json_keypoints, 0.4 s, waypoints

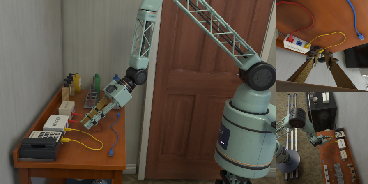R 853 69 100, 67 39 -63, -51 86 -2, 28. Camera 716 1160 652, -8 -94 -33, -100 6 8
{"arm": {"points": [772.8, 23.2, 175.6, 865.7, 48.9, 100.2, 841.2, 90.0, 99.3]}}

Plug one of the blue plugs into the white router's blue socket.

{"arm": {"points": [745.2, 24.9, 170.8, 815.7, 90.7, 95.4, 775.3, 116.5, 95.4]}}
